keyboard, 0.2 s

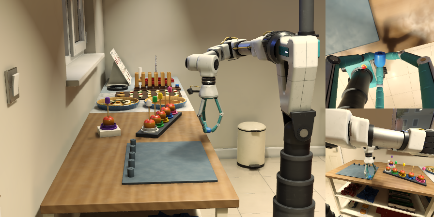R 193 515 1858, 0 100 0, 69 0 73, 24, tips 0 -18 199, 16 10 199, -16 9 199. Base. Camera 1379, 0 22 98, 100 1 0

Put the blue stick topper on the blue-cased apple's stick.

> a3 r24 w7 e8 x14
